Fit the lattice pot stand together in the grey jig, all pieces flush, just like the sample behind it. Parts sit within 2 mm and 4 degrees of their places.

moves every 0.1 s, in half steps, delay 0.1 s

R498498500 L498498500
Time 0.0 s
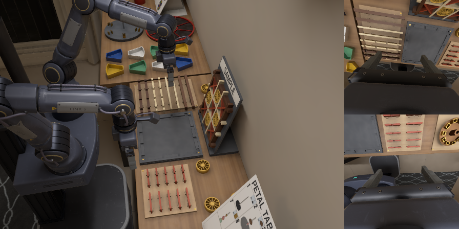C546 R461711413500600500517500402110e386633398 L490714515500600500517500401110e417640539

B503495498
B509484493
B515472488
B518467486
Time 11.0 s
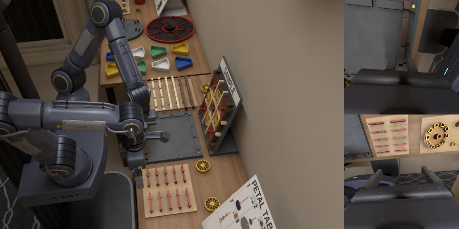C546 R468711396500600500513500401110e393633385 L463760475500600500401500487026e436643521

L499476580
L498496598
L499504604
L497506607
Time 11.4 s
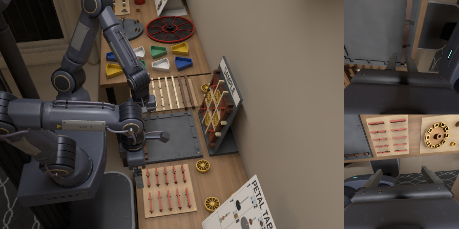C546 R468710396500600500513500401110e393633385 L463754491500600500401500487026e427640532

L497506605
L499504604
L499504606
L499504602
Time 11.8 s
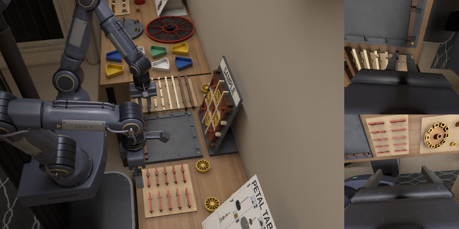C546 R468710396500600500513500401110e393633385 L463755514500600500401500487026e418639543

L498504597502498500500
L499504586
L500502566
L498502546
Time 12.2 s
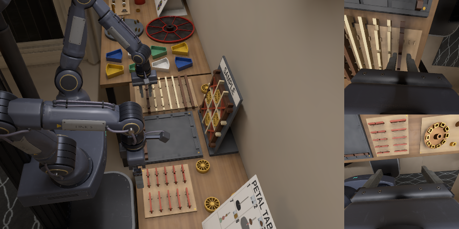C546 R468710396500600500513500401110e393633385 L463757535500600500401500486026e412640549

L498500522
hold
hold
hold
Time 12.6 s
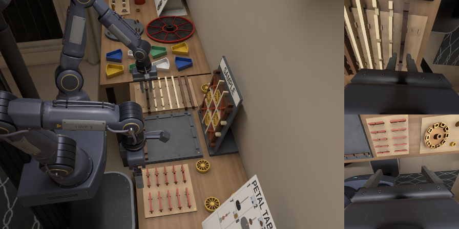C546 R468710396500600500513500401110e393633385 L463757541500600500401500486026e411640551

L498512498
L498524498
L498528500498502500500
L498524500
